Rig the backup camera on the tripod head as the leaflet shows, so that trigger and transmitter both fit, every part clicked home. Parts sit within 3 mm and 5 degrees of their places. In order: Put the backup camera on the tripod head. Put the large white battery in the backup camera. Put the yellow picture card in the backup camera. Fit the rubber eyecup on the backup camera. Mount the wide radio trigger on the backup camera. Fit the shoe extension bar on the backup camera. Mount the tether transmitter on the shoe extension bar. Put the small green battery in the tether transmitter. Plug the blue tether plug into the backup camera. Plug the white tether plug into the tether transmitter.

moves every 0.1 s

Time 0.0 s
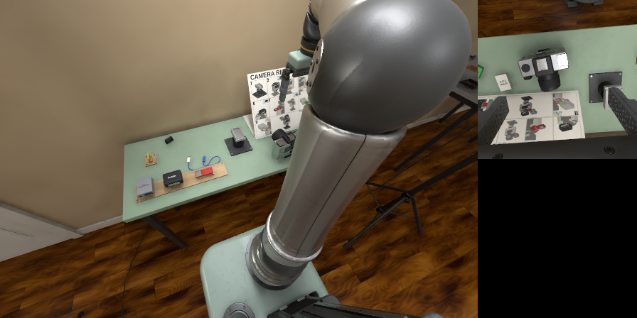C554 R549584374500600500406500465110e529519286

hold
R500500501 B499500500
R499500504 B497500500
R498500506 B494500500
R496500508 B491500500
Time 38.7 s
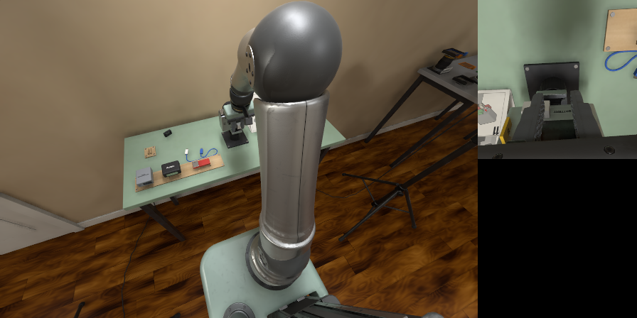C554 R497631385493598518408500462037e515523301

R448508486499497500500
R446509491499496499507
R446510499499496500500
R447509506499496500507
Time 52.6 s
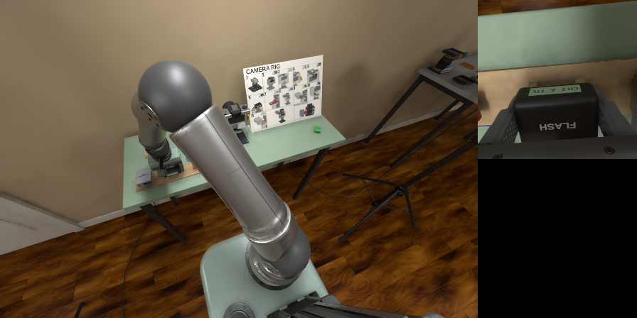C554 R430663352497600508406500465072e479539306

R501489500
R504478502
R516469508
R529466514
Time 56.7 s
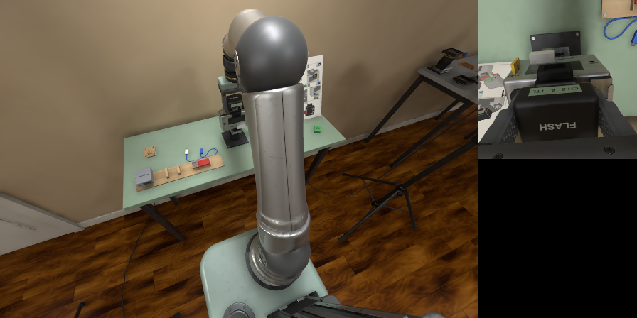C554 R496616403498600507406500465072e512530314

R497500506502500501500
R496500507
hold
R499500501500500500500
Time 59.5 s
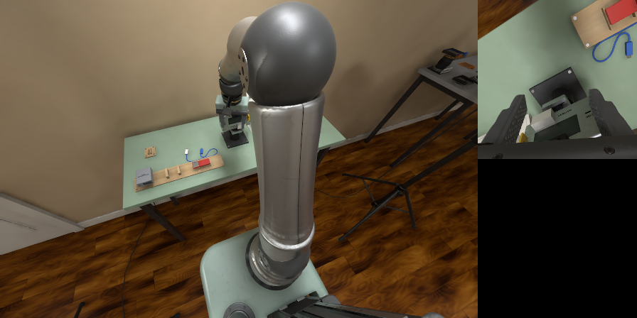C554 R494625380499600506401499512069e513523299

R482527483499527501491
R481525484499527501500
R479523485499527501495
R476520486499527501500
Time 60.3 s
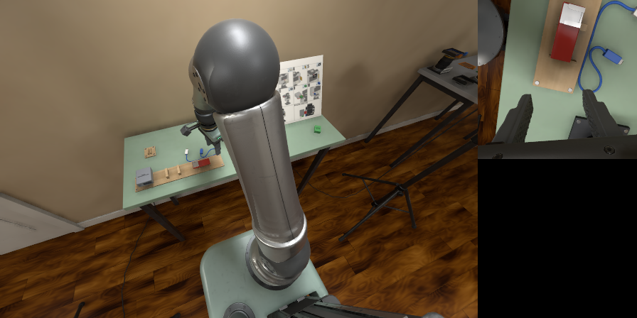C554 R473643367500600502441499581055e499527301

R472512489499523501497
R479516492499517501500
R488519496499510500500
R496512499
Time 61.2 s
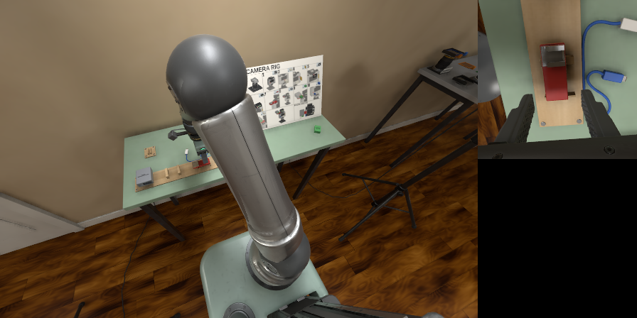C554 R464651363500600500465500594052e491531303

R500512499500501500500
R500523498
R500523499
R501516500
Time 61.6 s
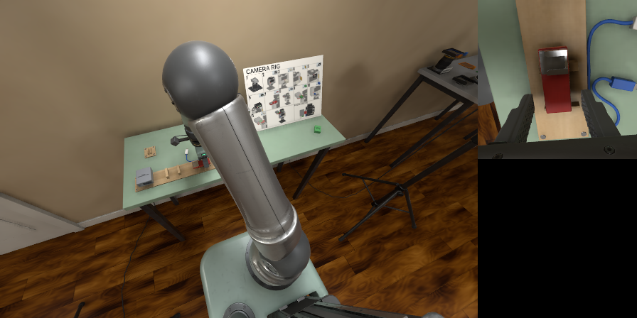C554 R464659363500600500466500594052e488533306

R500512500
R500508500
hold
R500501500
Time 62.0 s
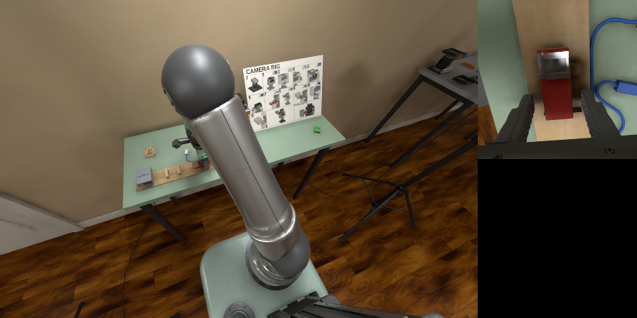C554 R464662363500600500466500594052e487535308

R500500500500500500460
R500500500500500500460
R500500500500500500460
R500500500500500500471
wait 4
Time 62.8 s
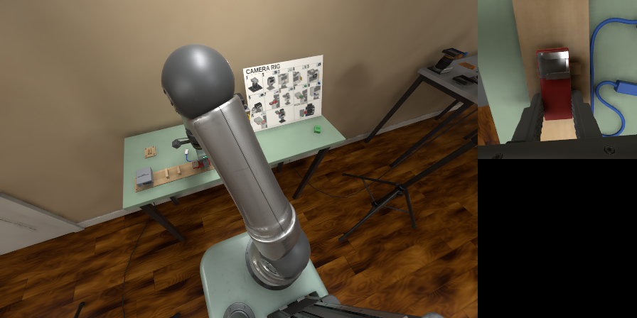C554 R464662363500600500466500594029e487535308

R500490500
R501480501
R505471505
R510465511
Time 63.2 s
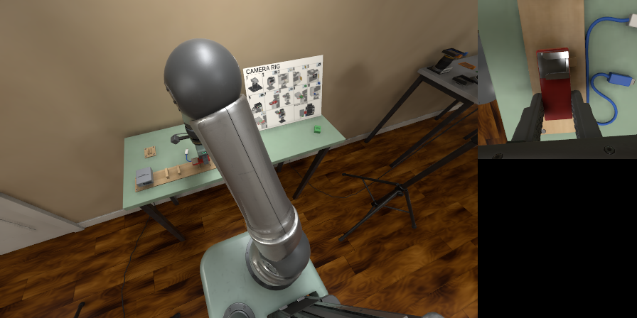C554 R465654364500600500466500594029e490532305

R517461517
R523460522
R525460524
R525460524
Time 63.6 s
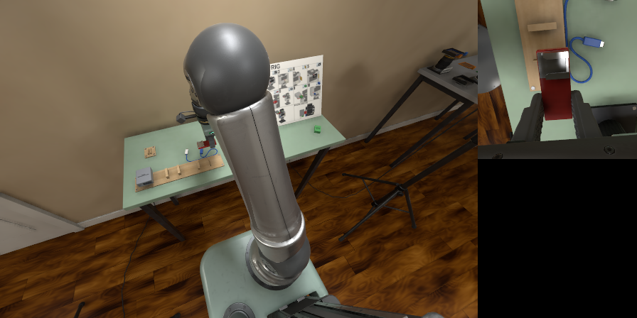C554 R474637373500600500466500594029e499527302

R524460524500499500500
R523462524
R520466524
R516473523
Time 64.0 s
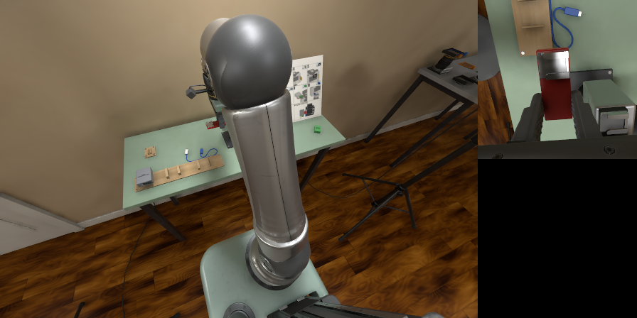C554 R484620383500600500465500594029e504526302

R507485519
R500495514
R498500508
R499500503
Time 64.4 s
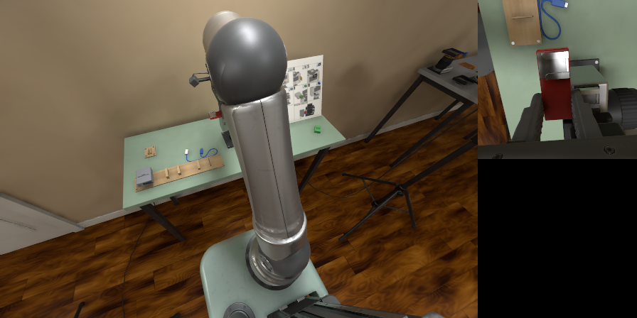C554 R486616390500600500465500594029e503528306

hold
hold
hold
R499501502
R498502504
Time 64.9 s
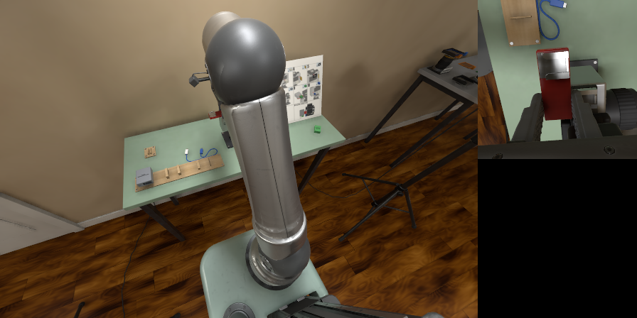C554 R485616390500600500465500594029e503528306

R498502505
R499502505
R499502503
R499502502
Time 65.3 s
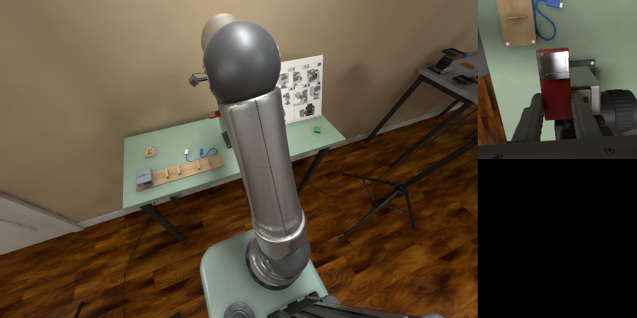C554 R485617392500600500465500594029e502529308

R498501503
R498500505
R498500506
R498500506
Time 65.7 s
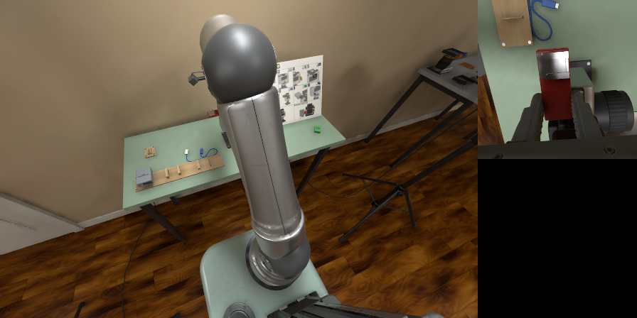C554 R484617394500600500465500594029e501530310

R498500505
R498500505
R498500505
R498500505
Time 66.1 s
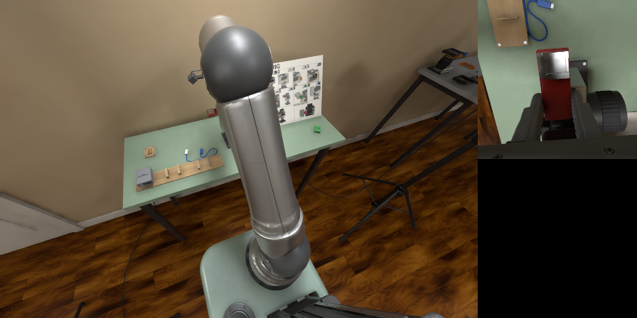C554 R483617396500600500465500594029e500531312

R498500505
R498500506501500501500
R498500506502500501500
R497500508503500501500
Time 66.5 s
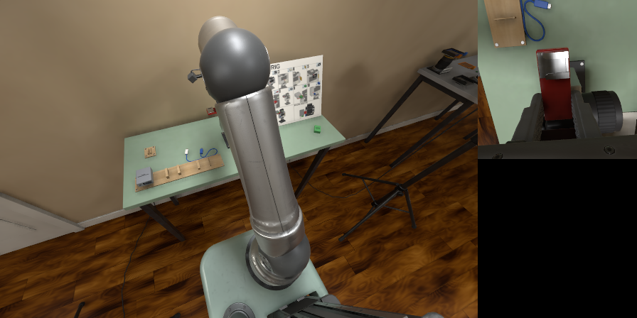C554 R483617398500600500465500594029e500532314

R497500507
R500501501500500500500
R499500501
hold
hold
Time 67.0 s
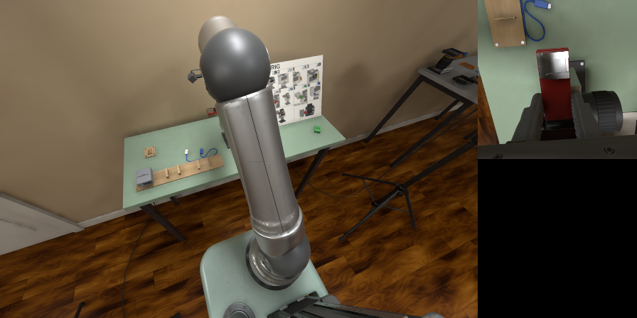C554 R483617398500600500465500594029e500532313

hold
hold
R500500500
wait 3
R500500500500500500515
hold
hold
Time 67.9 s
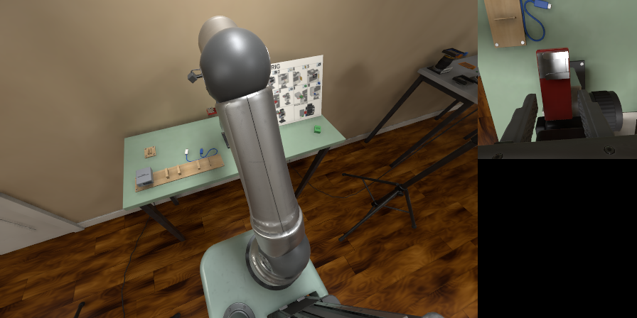C554 R483617398500600500465500594044e500532313

hold
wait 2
R497486500501500500500
R493472498501499500503
R487467492500496500500
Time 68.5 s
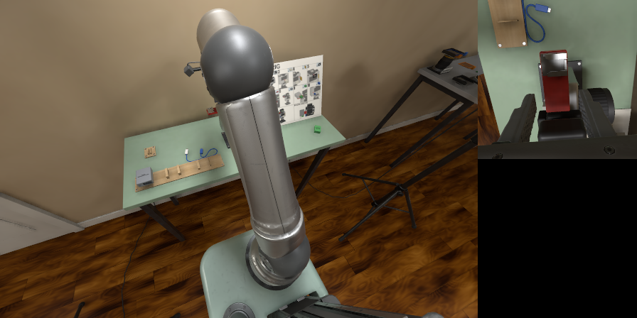C554 R481609397500600501464499593047e500531311

R479473487500491500506
R470493480501485500500
R464513474501479500507
R461523471501476499500
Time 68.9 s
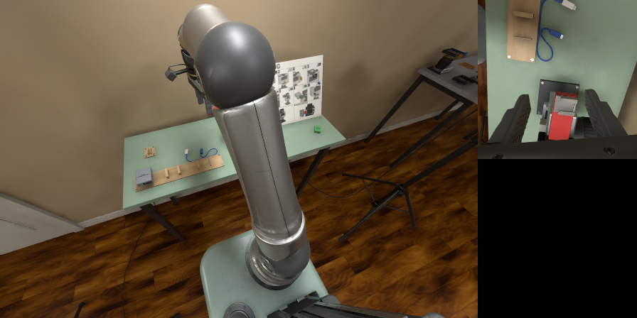C554 R467609387500600502441498581060e500528305

R461524471502476499506
R460523471501477500500
R461523471501477500506
R461523471501476499500
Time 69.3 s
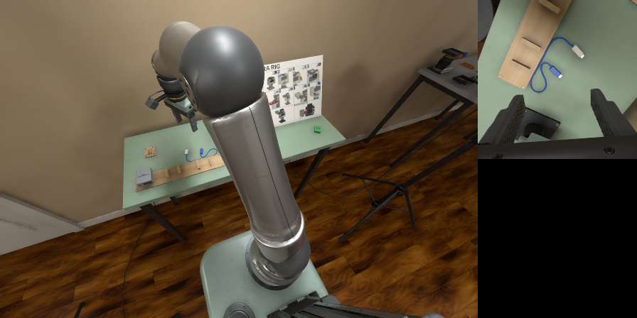C554 R450619374500600504416498554072e496528301

R460523471501476499505
R461524471501476500500
R461524471501476500500
R461523471502477500500
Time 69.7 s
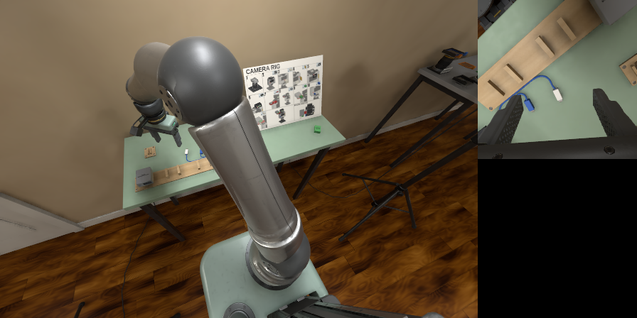C554 R432630362499600506402498520077e490530300

R460523471502477500503
R461522471501476500500
R461523471501476499500
R462524472501478499500
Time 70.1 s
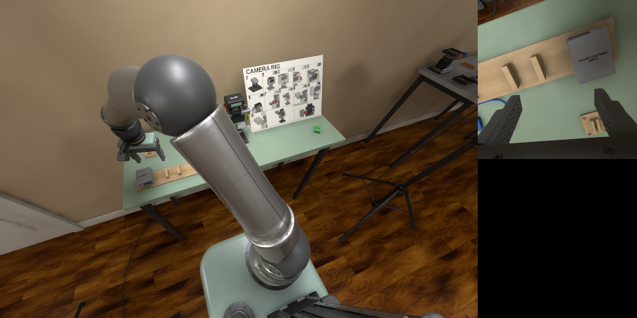C554 R415640348498600507401499484080e481534300

R465524474501480500500
R476524484501486500500
R487523493501492500500
R495514498
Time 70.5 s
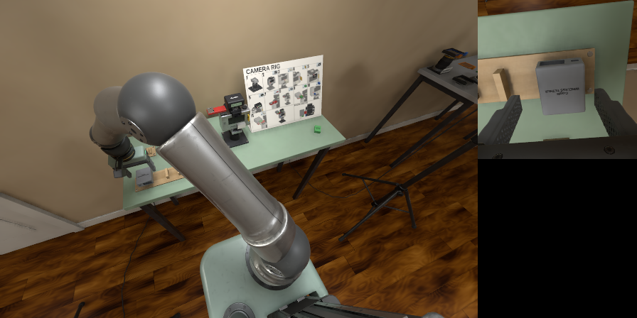C554 R406650342497600508406500466080e473540301

R499504499
hold
hold
R499510499
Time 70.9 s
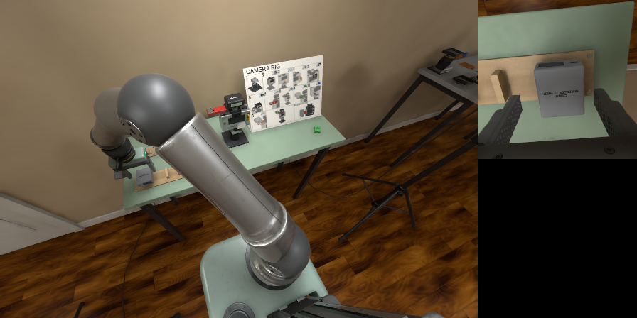C554 R405651342496600508406499466080e472541301

R498519498
R497522498
R499519500
R500515501
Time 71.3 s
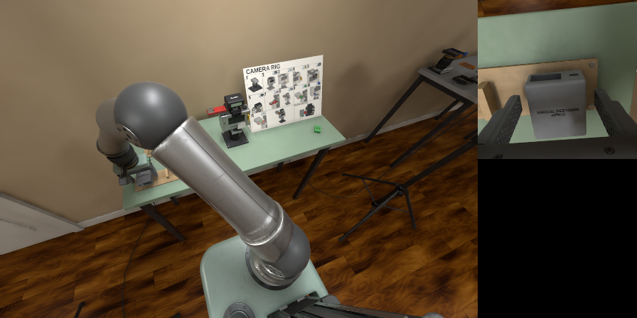C554 R405660342497600508406500466080e469544302

R500511501
R500507501
R500505501
hold
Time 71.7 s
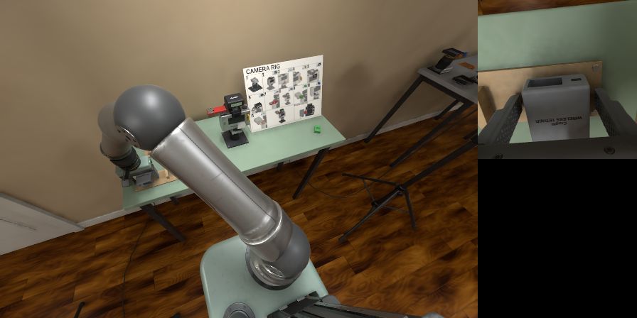C554 R405663342497600508406500466080e467546303

hold
R500500500500499500460
R500500500500499500460
R500500499500500500460
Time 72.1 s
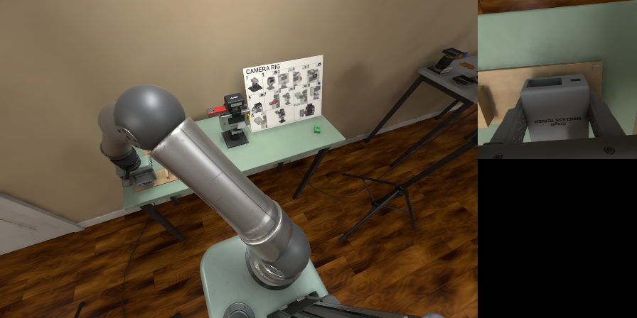C554 R405663342497600508406500465058e467546303

R500500499500500500490
R500500500500500500490
R500500500500500500490
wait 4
R500490501
R503480502
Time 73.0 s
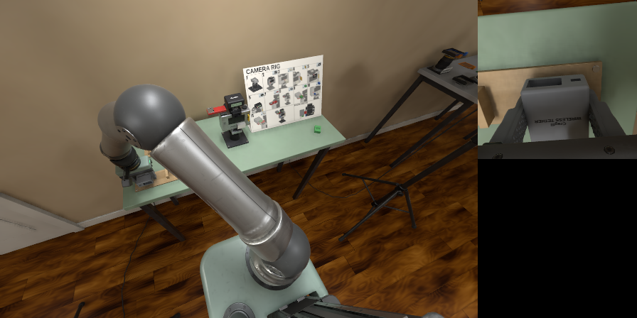C554 R405661342497600508406500465058e468546303

R514472509
R526470517
R534468521
R536468522
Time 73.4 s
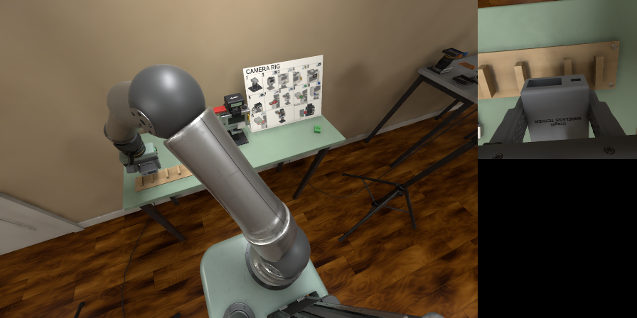C554 R415648348496600508406499465058e478538303

R535468523
R535468523
R534468523
R534467523
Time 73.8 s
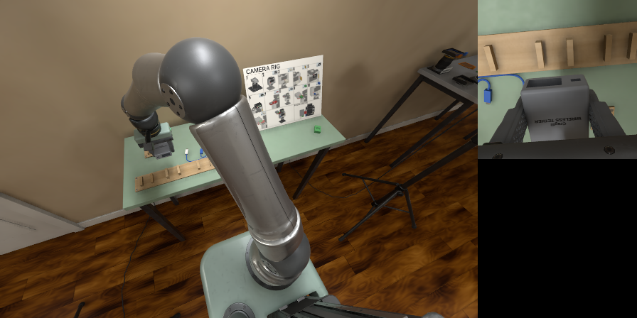C554 R430634359496600508406499465058e491530302

R533467523
R532466523
R533466523
R534467523
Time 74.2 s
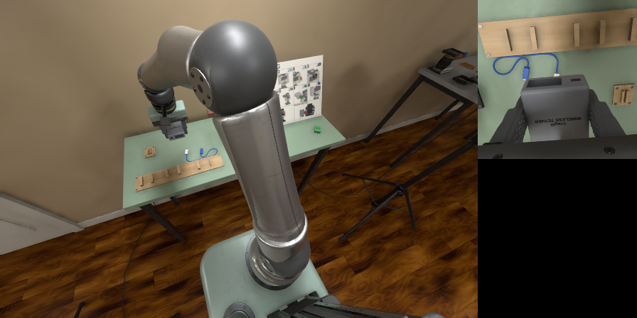C554 R445619369496600508406499465058e501526300

R537471522
R540476521
R544484519
R546493518
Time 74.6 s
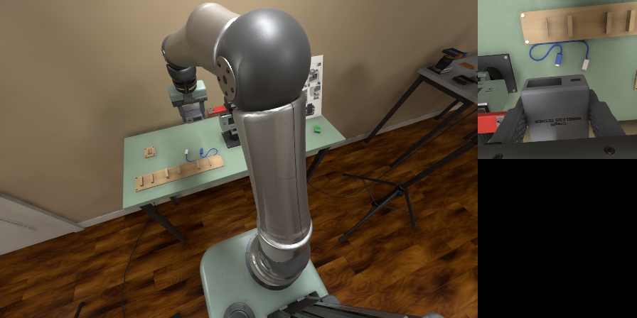C554 R462609378496600508406499465058e508524299

R540503516
R531509515
R515508514
R503504513
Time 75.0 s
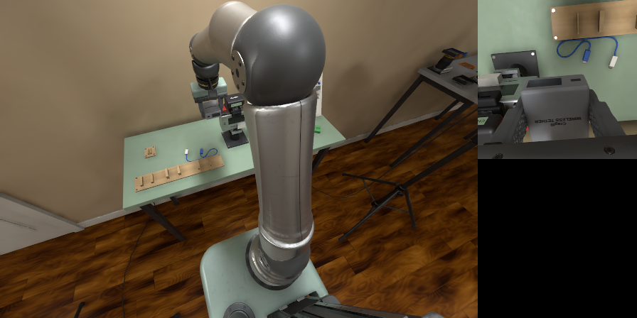C554 R476611385496600508406499465058e511524301

R498501508
hold
hold
hold
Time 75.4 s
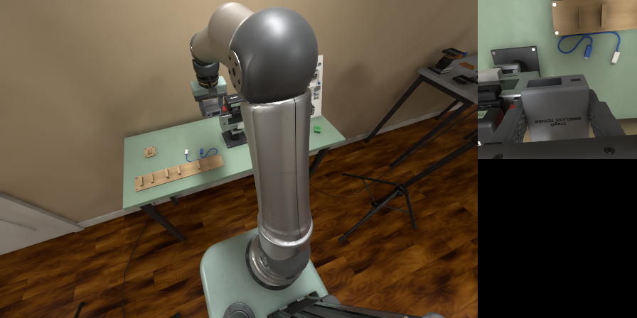C554 R475611387496600508406499465058e510525303

hold
R499500501
R498501503
R498502505
R498502505
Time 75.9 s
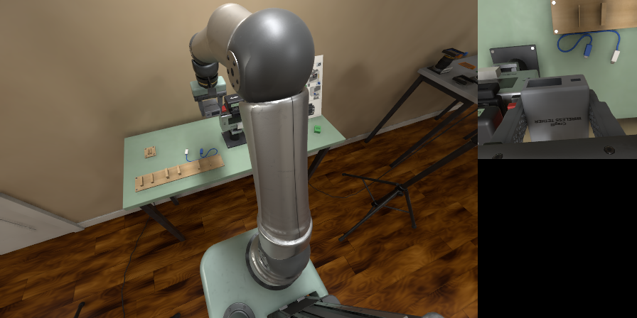C554 R475612388497600508406499465058e510525304

R498501504
R499502502
R499502502
R499501504
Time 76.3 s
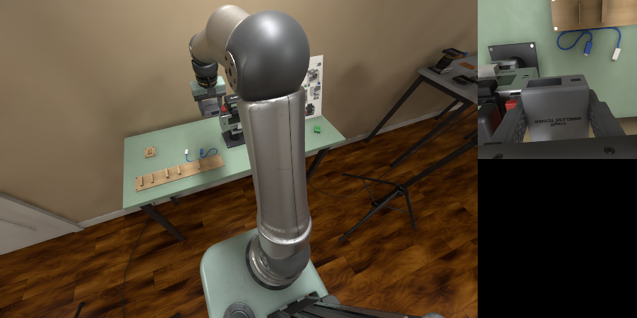C554 R474613389496600508406499465058e509526305

R498500506
R498500506
R498500505
R498500505
